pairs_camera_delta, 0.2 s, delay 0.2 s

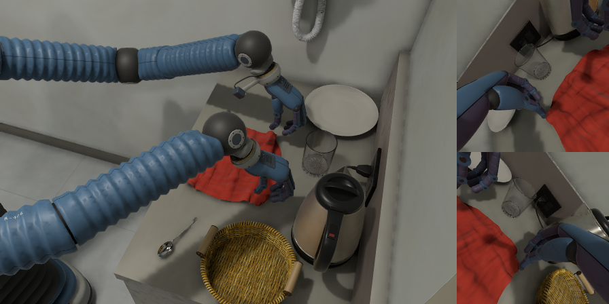R 88 89 960, -2 62 79, 100 6 -2, 19, tips 15 25 144, 23 59 143, 6 59 142, -11 60 137. L 136 -67 1088, -4 62 78, -93 -31 20, 21, tips 15 -24 145, 23 -61 142, 6 -60 142, -11 -61 138. Camera 1613, -1 -64 -77

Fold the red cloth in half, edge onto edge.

R: position x=+1 y=+7 z=+13 rotation rx=+0.0 ry=+0.1 rz=+0.0 grip=+1 thumb thumb_x=+0 thumb_y=-1 thumb_z=+0 index index_x=+0 index_y=+0 index_z=+0 middle middle_x=+0 middle_y=+0 middle_z=-1 ring ring_x=+0 ring_y=+0 ring_z=+0 | L: position x=-1 y=+18 z=+2 rotation rx=+0.0 ry=+0.1 rz=+0.0 grip=+1 thumb thumb_x=+0 thumb_y=+1 thumb_z=+0 index index_x=+0 index_y=+0 index_z=+0 middle middle_x=+0 middle_y=+0 middle_z=+0 ring ring_x=+0 ring_y=+0 ring_z=+0
